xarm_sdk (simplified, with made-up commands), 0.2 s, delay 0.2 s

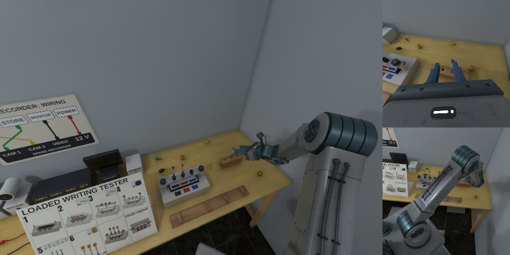R 653 160 935, 38 75 -54, 89 -46 -1, 32. Base. Camera 3 182 1571, 72 29 -63, 38 -93 0
arm.set_servo_cartesian([653.1, 160.1, 934.7, -179.2, -57.6, 62.3])
arm.set_gripper_position(248)
base.move(0.0, 0.0, 0.0)

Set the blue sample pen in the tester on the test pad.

arm.set_servo_cartesian([671.6, 158.7, 888.8, -179.6, -58.0, 57.7])
base.move(0.1, 0.0, 0.0)
